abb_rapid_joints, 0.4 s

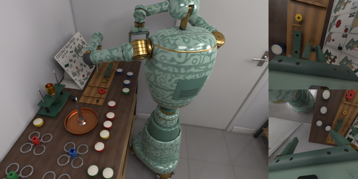R joints 123 -16 -95 81 -91 99 -116, 313 161 314, 0 -1 -100, 0 100 -1, 110. L joints 52 63 -50 89 116 -128 39, 426 457 103, -19 10 -98, 46 89 0, 19. Torso joints 383. Base. Camera -765 526 892, 71 -23 -67, -28 -96 4
T_ROB_R: MoveAbsJ [123.3,-16.2,-95.2,81.4,-90.9,98.9,-116.0], vmax, fine, tool0;
T_ROB_R: g_MoveTo 110.0;
T_ROB_L: MoveAbsJ [52.1,62.5,-50.0,89.3,115.9,-128.2,38.5], vmax, fine, tool0;
T_ROB_L: g_MoveTo 19.2;
Set_torso [382.7];
Set_base [0.0,0.0,0.0];

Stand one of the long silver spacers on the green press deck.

T_ROB_R: MoveAbsJ [123.3,-16.3,-95.2,81.4,-90.9,98.9,-116.0], vmax, fine, tool0;
T_ROB_L: MoveAbsJ [60.3,68.9,-52.7,93.8,128.5,-136.7,44.6], vmax, fine, tool0;
T_ROB_L: g_MoveTo 0.0;
Set_base [0.1,-0.1,0.0];
